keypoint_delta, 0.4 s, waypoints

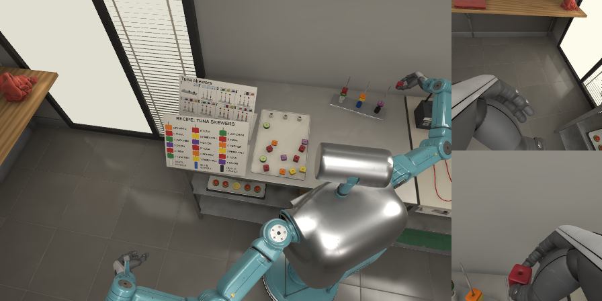R 791 1181 1077, -58 76 28, 43 0 90, 12, tips 15 27 124, 16 64 125, 6 44 63. L -366 1092 257, 41 67 62, 90 -42 -14, 36, tips 15 -21 125, 21 -72 126, 4 -72 125. Base. Camera 1433, -5 85 52, 100 6 0

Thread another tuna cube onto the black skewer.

R475507523507500513497500491t501511497i502489497m500500500 L500500500t500500500i500500500m501500500 B500500500
